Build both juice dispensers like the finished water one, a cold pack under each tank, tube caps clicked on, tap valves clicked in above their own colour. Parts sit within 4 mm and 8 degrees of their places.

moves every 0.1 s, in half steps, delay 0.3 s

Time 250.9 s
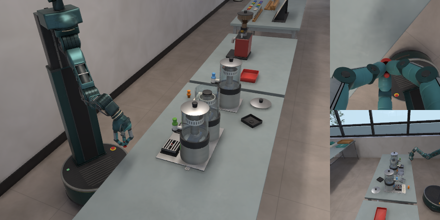C532 R438726537501600501405500531002t500493652i509505652m491505652e390689595

R503502501 B500500533
R502498504 B500500545
B500500555
R503500501 B500500564
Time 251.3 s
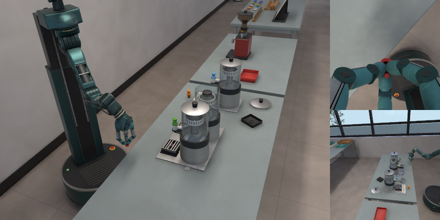C532 R445726541500600501404500527002t500493652i509505652m491505652e393689597

B500500571
R501500502 B500500577
B500500580
B500500583
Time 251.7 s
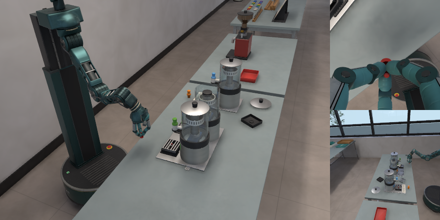C532 R468726564500600501400500507002t500493652i509505652m491505652e404689607

B500500583
Rt500508496i486493492 B500500580
R500500500 B500500576
B500500570
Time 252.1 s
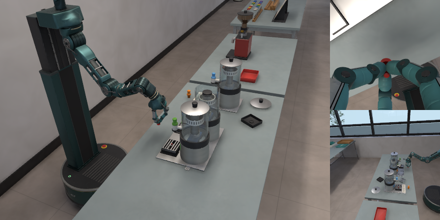C532 R486726591500600501401500486002t500493652i509505652m491505652e416689622

B500500562
B500500553
R499500498 B500500543
R498500496502500499500 B500500531
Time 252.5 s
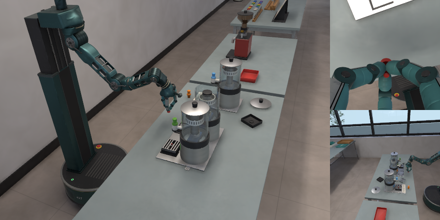C532 R498726621500600501406500466002t500493652i509505652m491505652e423689636

B500500518
hold
R501500497 B505500501
R501500497 B513500499
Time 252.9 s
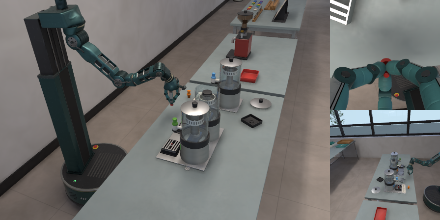C532 R501726635500600501410500457002t500493652i509505652m491505652e425689644

B522500499
B531500499
B539500500
B546500500
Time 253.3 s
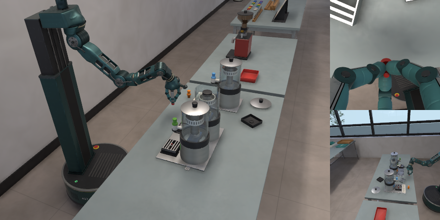C532 R505725634500600502410501457002t500493652i509505652m491505652e430689643

B552500500
B558500500
B564500500
B568500500
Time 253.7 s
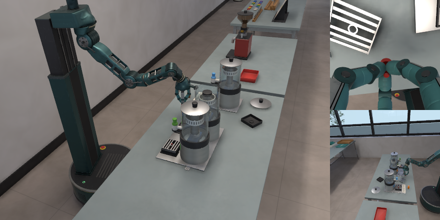C532 R523726631500600502410501457002t500493652i509505652m491505652e447689640

B572500500
B574500500
B575500500
B575500500
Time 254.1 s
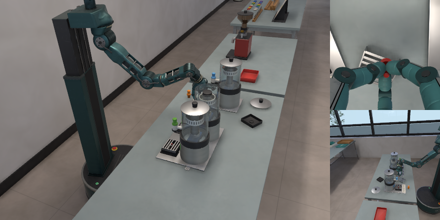C532 R551726626500600502410501457002t500493652i509505652m491505652e474689635

B575500500
B573500500
B569500500
B566500500
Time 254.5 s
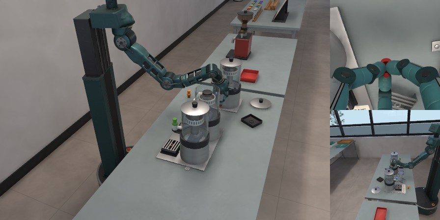C532 R581726621500600502410501457002t500493652i509505652m491505652e505689629

B562500500
B556500500
B549500500
B542500500
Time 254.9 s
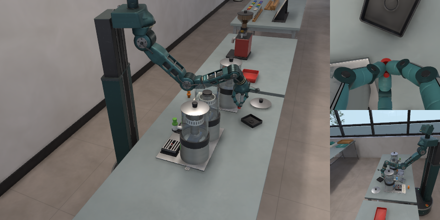C532 R608726616500600502410500457002t500493652i509505652m491505652e532689624

B535500500
B527500500
B518500500
B509500500
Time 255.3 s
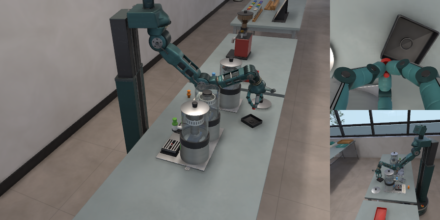C532 R628726612500600502410500457002t500493652i509505652m491505652e550689621

hold
hold
hold
hold
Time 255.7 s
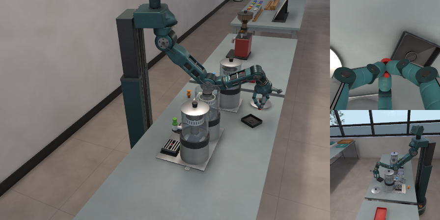C532 R631726611500600502410500457002t500493652i509505652m491505652e555689620

hold
R480504483500492500500
R459506467498486501500
R443516455497482499500i487493492m514491491
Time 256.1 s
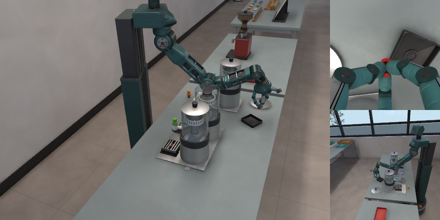C532 R631726611500600502410501457002t500493652i509505652m491505652e555689620

R445524458497482499500
R463536472498488501500
R485538488
R496528497
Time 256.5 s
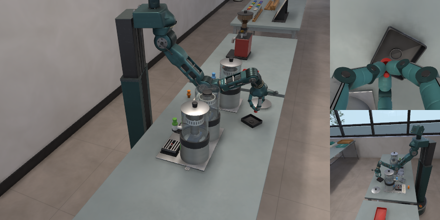C532 R620730603500600500416500446002t500493652i509505652m491505652e548694617

hold
Rm514491491
Rm514491491
Rm514491491
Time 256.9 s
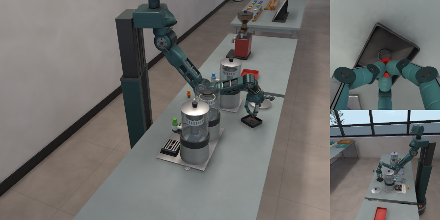C532 R619735602500600500416500446002t500493652i509505652m491505652e546696617

R501504502m514491491
R502508504500498500500m514491491
R500512504m513491491
R499512503m513491491
R498512501502500499500m513491491
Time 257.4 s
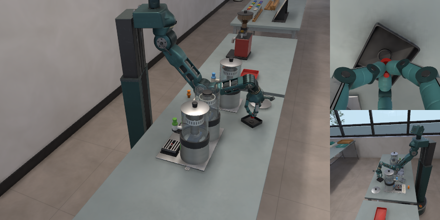C532 R619735602500600500416500446002t500493652i509505652m491505652e546696617

R498512501m513491491
R500512500m513491491
R500512500m513491491
R500512500m513491491
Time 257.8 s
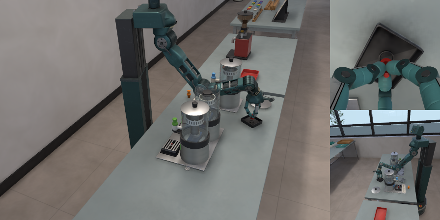C532 R619737603500600500417500445002t500493652i509505652m491505652e545697617

R500512500m513491491
R500512500m513491491
R500512500m513491491
R498512501m513490491
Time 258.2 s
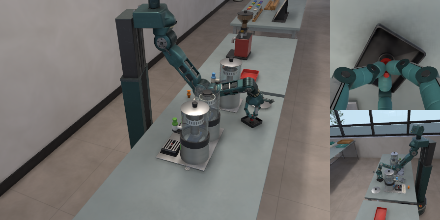C532 R619740603500600500417500445002t500493652i509505652m491505652e545697617

R500508500m513490491
Rm513490491
Rm513490491
Rm513490491
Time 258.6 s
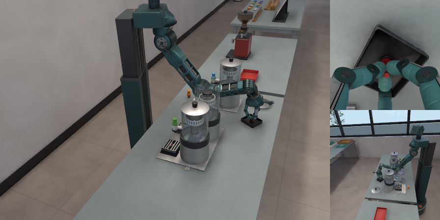C532 R619742603500600500417500445002t500493652i509505652m491505652e544697617

Rt500499499i498499498m503498498
Rt500496500i503502500m497502500
hold
Rt500496500i503502500m497502500
Rt500496500i503502500m497502500
Rt500496500i503502500m497502500
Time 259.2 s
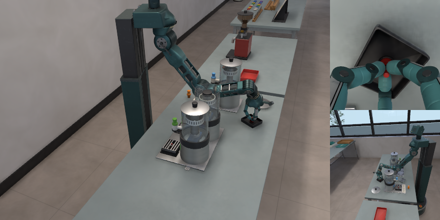C532 R619742603500600500417500445007t500490652i511506652m489506652e544697617

Rt500494500i504502500m496502500
Rt500495501i503502501m497502501
hold
hold
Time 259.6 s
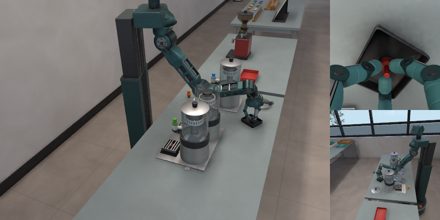C532 R619742603500600500417500445016t500485652i514508652m486508652e544697617

R500476500t500495500i504502500m496502500
R500456500t500490500i509505500m491505500
R500450500t500488500i510506500m490506500
R498464501t500492500
